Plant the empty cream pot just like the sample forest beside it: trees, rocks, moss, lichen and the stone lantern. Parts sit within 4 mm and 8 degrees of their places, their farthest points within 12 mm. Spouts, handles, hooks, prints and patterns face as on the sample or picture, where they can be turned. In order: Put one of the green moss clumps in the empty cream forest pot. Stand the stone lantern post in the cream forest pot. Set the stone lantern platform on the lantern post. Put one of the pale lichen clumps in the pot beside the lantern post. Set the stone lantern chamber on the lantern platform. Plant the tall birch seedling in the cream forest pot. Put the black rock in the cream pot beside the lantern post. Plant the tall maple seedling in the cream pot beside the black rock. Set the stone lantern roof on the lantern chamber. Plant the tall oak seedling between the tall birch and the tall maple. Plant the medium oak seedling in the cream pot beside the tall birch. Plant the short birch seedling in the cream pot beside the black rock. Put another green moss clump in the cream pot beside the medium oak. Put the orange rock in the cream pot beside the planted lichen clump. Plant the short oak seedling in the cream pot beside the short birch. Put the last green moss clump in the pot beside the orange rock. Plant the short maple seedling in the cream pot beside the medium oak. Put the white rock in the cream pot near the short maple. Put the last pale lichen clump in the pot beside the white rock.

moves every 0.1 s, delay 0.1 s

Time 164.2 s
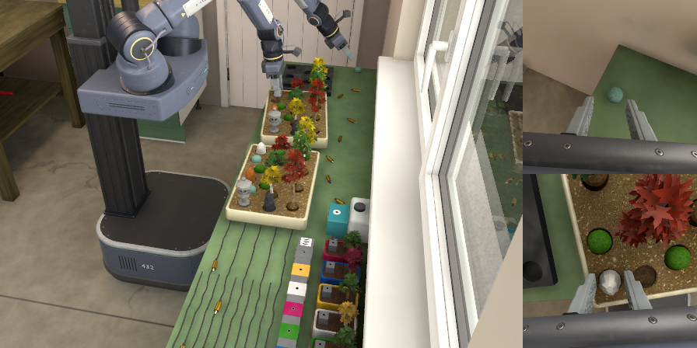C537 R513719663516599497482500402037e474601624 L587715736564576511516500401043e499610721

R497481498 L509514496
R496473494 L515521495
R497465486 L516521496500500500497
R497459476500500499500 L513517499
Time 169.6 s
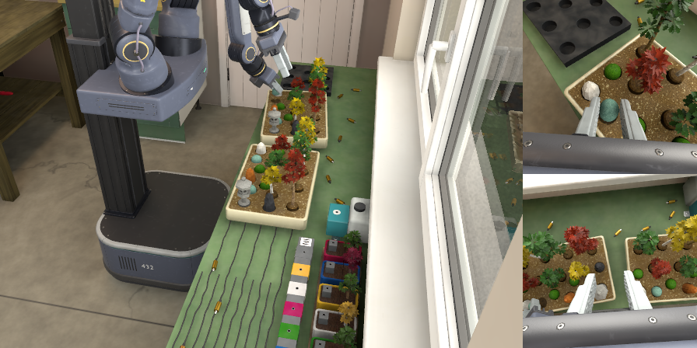C537 R517664590541591492481500402037e439559571 L512710652550576541563500423026e475587634

L500499501
hold
hold
L499506500
L498513500
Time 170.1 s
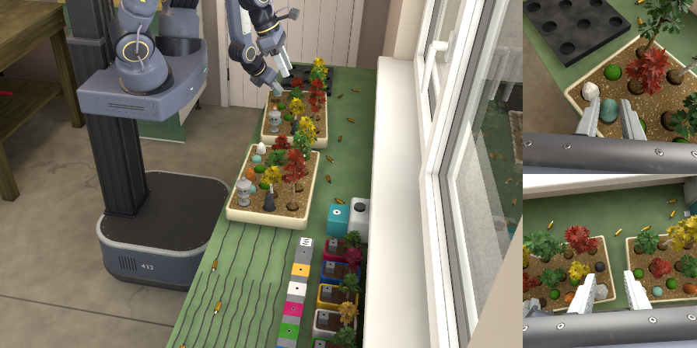C537 R517664590541591492481500402037e439559571 L512710652550576541563500423026e475588634

L498517500
L499516500
L499513500
L499510501
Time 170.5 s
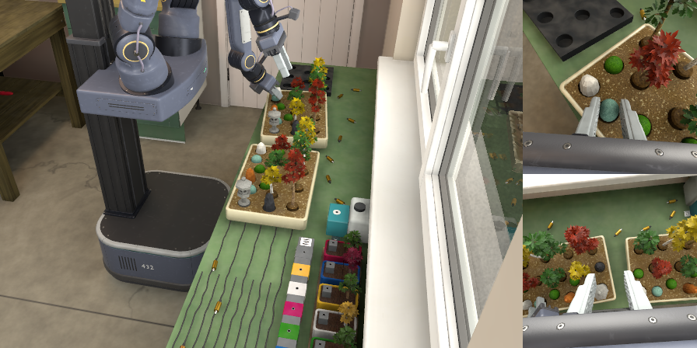C537 R517664590541591492481500402037e439559571 L511717652550576541563500423026e477594630

L499505500
hold
hold
L499500500500500500510
hold
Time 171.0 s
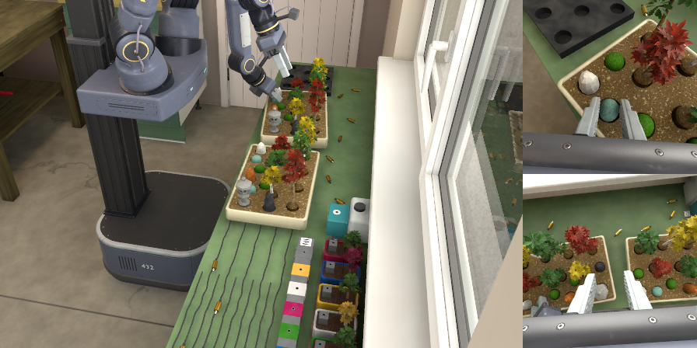C537 R517664590541591492481500402037e439559571 L511718652550576541563500423026e477596629

hold
L500500501
L498497500
L496492498
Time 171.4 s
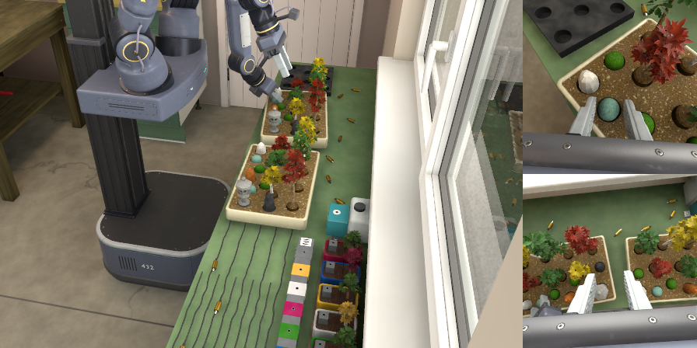C537 R517664590541591492481500402037e439559571 L511719652550576541563500423036e477596629

L492485495
L489478492
L485470489
L481462486
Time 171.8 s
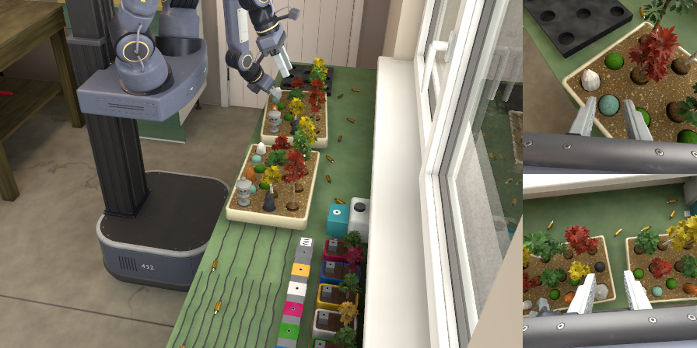C537 R517664590541591492481500402037e439559571 L508712649550576541563500423036e472588632

L479459485
L479460485
L483467488
L488477491
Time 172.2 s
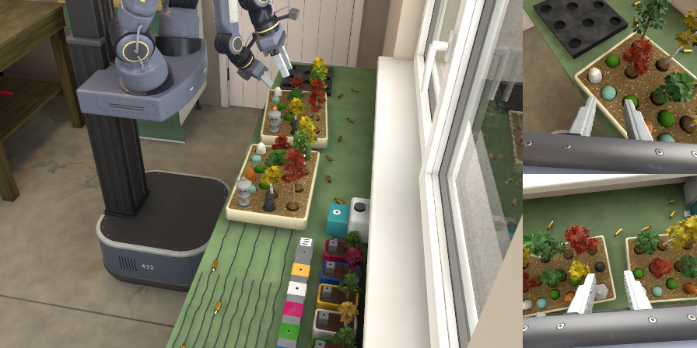C537 R517664590541591492481500402037e439559571 L500696643550576541563500422036e465575640

L493487495
hold
hold
hold
